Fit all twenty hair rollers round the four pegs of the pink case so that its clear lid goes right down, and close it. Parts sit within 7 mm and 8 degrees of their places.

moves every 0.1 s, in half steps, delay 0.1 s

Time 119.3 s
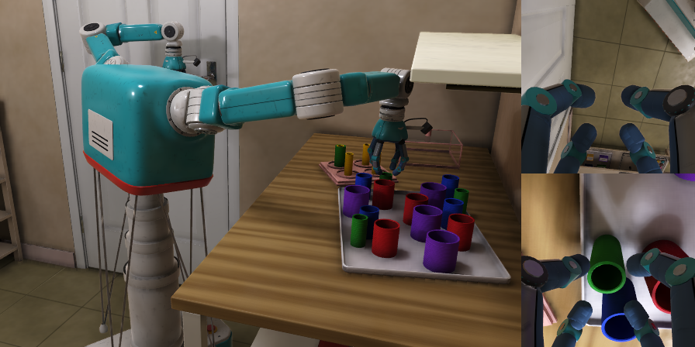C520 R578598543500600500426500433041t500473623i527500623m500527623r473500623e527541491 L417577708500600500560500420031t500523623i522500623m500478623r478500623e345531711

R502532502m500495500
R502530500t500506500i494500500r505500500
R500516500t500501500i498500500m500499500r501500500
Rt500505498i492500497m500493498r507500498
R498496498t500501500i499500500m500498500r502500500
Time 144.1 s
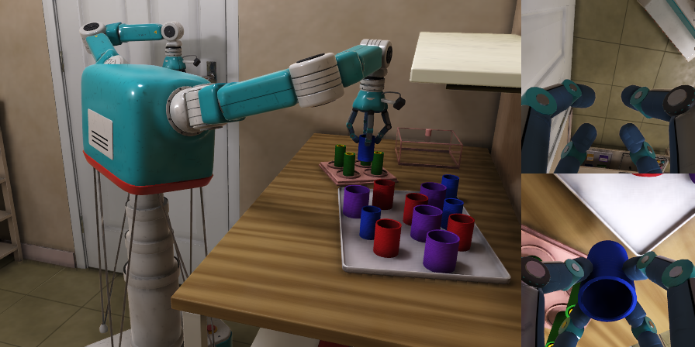C520 R567581557500600500400500510035t500475623i524500623m500524623r475500622e528535496 L417577708500600500560500420031t500523623i522500623m500478623r478500623e345530711

R524496606m500494498r506500498
R524498606i492500497m500493497r507500497
R524498604t500504498i493500497
R522500596i494500498m500494498r505500498
R519504584500500498500t500503499m500495499
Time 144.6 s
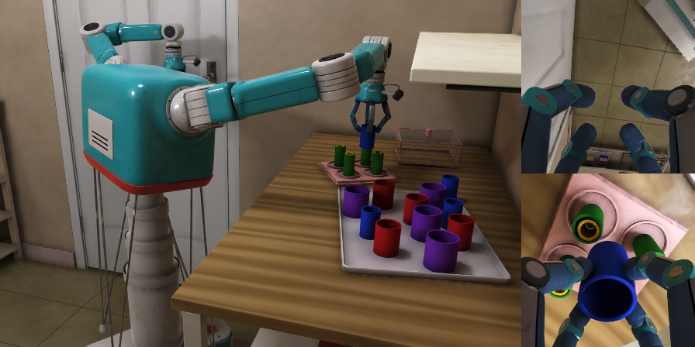C520 R574581586499600500400499510035t500475623i524500623m500524622r475500622e540537522 L417577708500600500560500420031t500523623i522500623m500478623r478500623e345531711

R515504564t500506498i491500497m500492497r508500498
R509502540t500509497i487500495m500487495r513500496
R504500518
Rt500507497i488499495m500488496r511499496
Rt500506498i490499497m500490497r509499497
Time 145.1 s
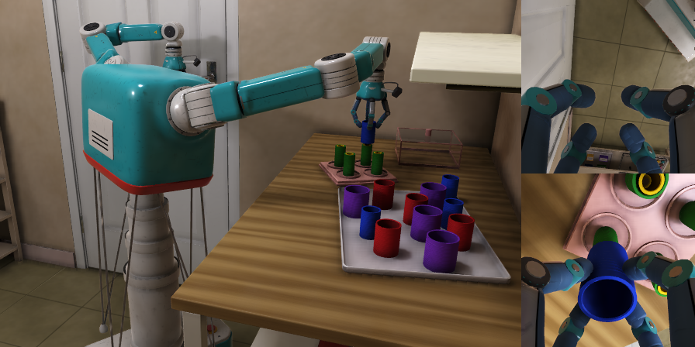C520 R577583601500600500400500510034t500476622i524500623m500524622r476500622e543539537 L417577708500600500560500420031t500523623i522500623m500478623r478500623e345531711

R498498498t500503499i495499498m500495498r504499498
Rt500502499m500496499r504499499e498494498
Ri496499499r503499499
R498498500i496499499m500496499r504499499
R498500502t500504499i494499498m500494498r506499498
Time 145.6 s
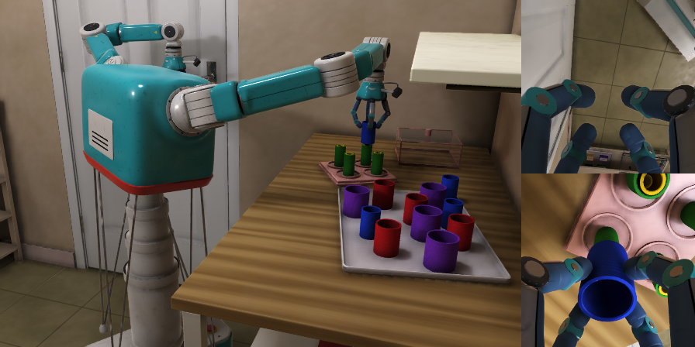C520 R577583601500600500400500510036t500475623i524500623m500524623r475500623e542538537 L417577708500600500560500420031t500523623i522500623m500478623r478500623e345531711

R498504502i493499498m500493498r507499498
R498504500i493499497m500493497
R498510500i493499498r506499498
R498520498i494499498m499495498r505499498
R500538498t500503499i495499499r505499499
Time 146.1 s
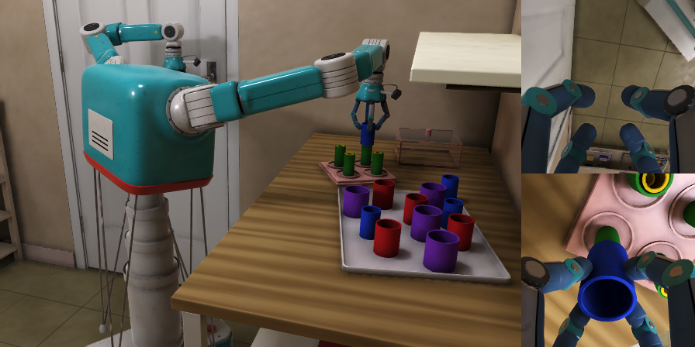C520 R577584601500600500400500510035t500475623i524500623m500524623r475500623e543539537 L417577708500600500560500420031t500523623i522500623m500478623r478500623e345531711

R500560498i495499499m499496499r504499499
R498564500i495499499r504499499
R498550500i495499499m499496499r504499499
R500528500i496499499r504499499
R500510498t500502499i496499498m499497499r503499499
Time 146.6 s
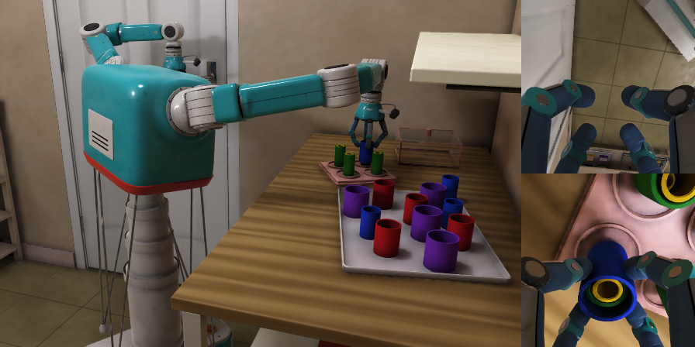C520 R577599601500600500400500510036t500475623i524500623m500525623r475500623e544545536 L417577708500600500560500420031t500523623i522500623m500478623r478500623e345531711

Ri496499498r503499499
Ri496499499r503499499
Rt500503499i495499498m499495498r505499498
Rt500502499i497500499m500498499r502500499
R498496500t500500501i499500500m500500501r500500501
R498494500t500498500i502500500m500502500r498500500
R498492500t500497500i503500500m500503500r497500500
R498484500t500496500i504500500m500504500r496500500
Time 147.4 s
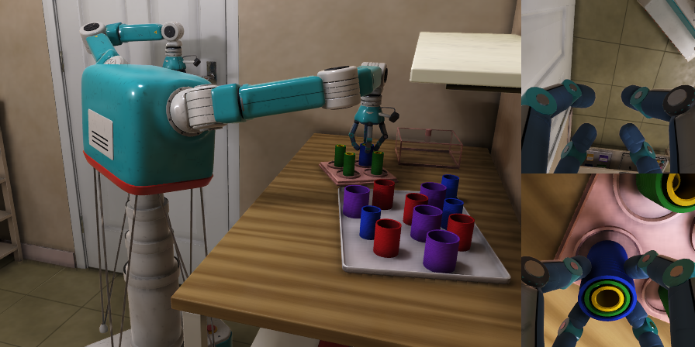C520 R577600601500600500400500510039t500474623i525500623m500526623r473500623e544545536 L417577708500600500560500420031t500523623i522500623m500478623r478500623e345531711

R500474498t500496500i506500500m500505500r495500500
R506464488500500498500t500497500m500505500
R516460472500500496500t500498500
R527466452500500494500t500498500
R541484431500500494500i501500500
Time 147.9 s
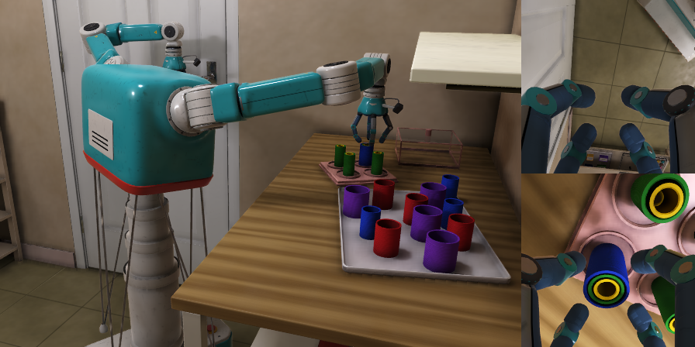C520 R580593597502600500400502510049t500469623i531500623m500532623r468500623e543542534 L417577708500600500560500420031t500523623i522500623m500478623r478500623e345531711

R549498417500500492500
R553504411500500490500
R555504411500500490500
R555506413500500492500
R555506413502500490500
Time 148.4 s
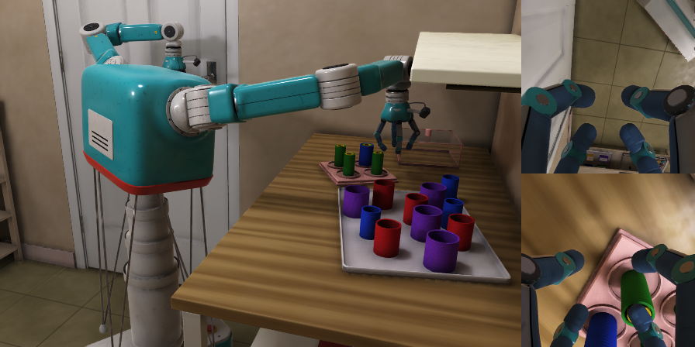C520 R594593575510600500401510510051t500468623i532500623m500532623r468500623e541542521 L417577708500600500560500420031t500523623i522500623m500478623r478500623e345531711

R553504411500500490500
R553502411500500490500
R555504413500500490500e492498478
R551506417500500490500e494498482
R545504425500500490500e496508484
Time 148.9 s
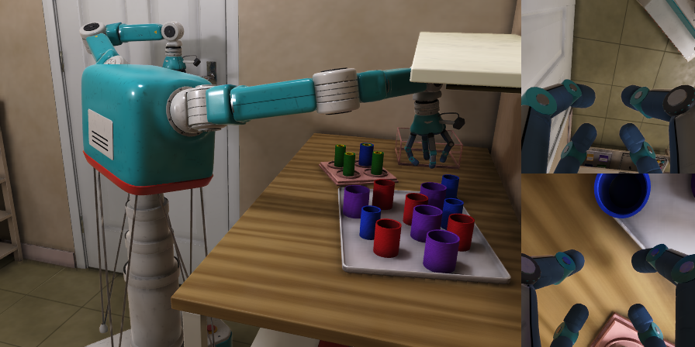C520 R608595554517598500402517510051t500468623i532500623m500532623r468500623e539543512 L417577708500600500560500420031t500523623i522500623m500478623r478500623e345531711

R537502437500500492500e498510490
R525500456500500494500
R514498476500500496500
hold
hold
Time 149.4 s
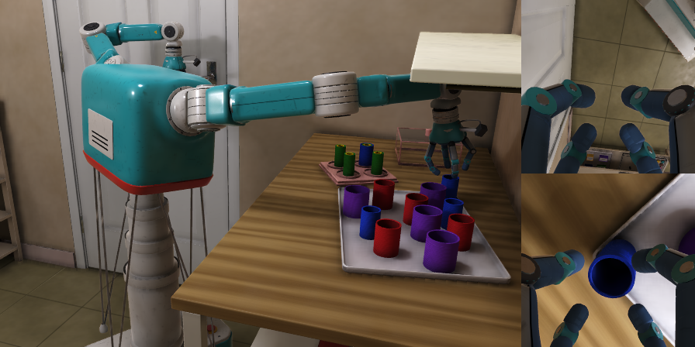C520 R618596540523597500403523510051t500468623i532500623m500532623r468500623e538545510 L417577708500600500560500420031t500523623i522500623m500478623r478500623e345530711

R500498500
hold
hold
R500524500t500504500i495500500m500495500r504500500
R500548500
R500544500t500504500i495500500r504500500
